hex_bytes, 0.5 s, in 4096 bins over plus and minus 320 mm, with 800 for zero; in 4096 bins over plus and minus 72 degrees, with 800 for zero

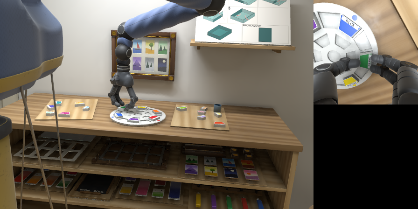R -147 433 1393, 0 100 1, -79 -1 61, 24, tips 0 -25 159, 15 22 160, -15 22 161. Base. Camera 1263, 1 29 96, 100 -3 0

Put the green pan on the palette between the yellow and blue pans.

80180282B800800800D3C8007CA81480082680B80082D80F800800800
